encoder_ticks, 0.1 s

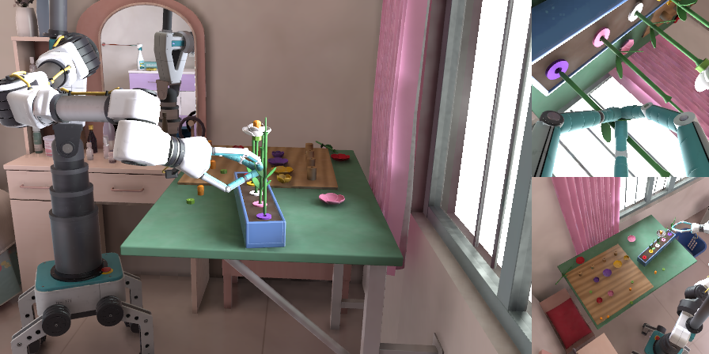R joints 121 118 -105 72 144 -64 -87, 395 -781 950, 91 27 -32, 25 26 93, 0, tips 0 -4 199, 5 3 199, -6 4 199. Torso joints 278. Base. Camera 22 -1792 1253, 35 89 -28, 93 -36 2
3420,3387,858,2864,3687,1319,1059,0,0,-4,199,5,3,199,-6,4,199,278,0,0,2048

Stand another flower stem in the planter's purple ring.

3450,3392,841,2859,3677,1313,1057,18,0,11,192,-15,-8,189,15,-9,189,277,0,0,2048
